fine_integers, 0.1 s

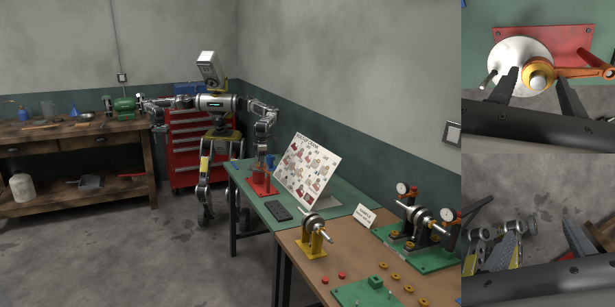R 329 -320 132, 0 0 -100, 0 -100 0, 70. L 570 386 145, 0 -1 -100, 96 27 0, 57. Base. Camera 2115 587 850, -90 -22 -39, -23 97 -2
32929,-32017,13242,-31385,16,-18,7000,56977,38632,14501,18875,25028,-67,5689,0,0,0

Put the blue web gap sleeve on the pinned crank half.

32928,-32015,13244,-31386,16,-17,7000,56977,38629,14851,18878,25028,-68,5689,-1,-1,-3
